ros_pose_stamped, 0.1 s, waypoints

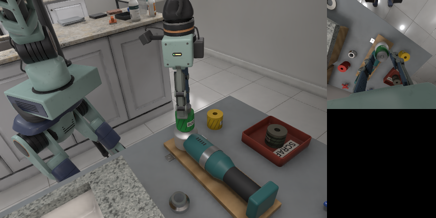R 554 -19 163, -1 1 -100, -28 96 1, 52. Base. Camera 742 -441 476, -42 71 -57, 89 44 -11
pose: {position: {x: 0.5537, y: -0.0185, z: 0.1626}, orientation: {x: 0.141, y: -0.990, z: -0.004, w: 0.004}}
gripper: {position: 0.0525}
base: {forward: 0.0000, left: 0.0000, turn_left: 0.000}

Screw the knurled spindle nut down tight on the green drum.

pose: {position: {x: 0.5538, y: -0.0161, z: 0.1630}, orientation: {x: 0.144, y: -0.990, z: -0.005, w: 0.004}}
base: {forward: -0.0001, left: -0.0001, turn_left: 0.000}
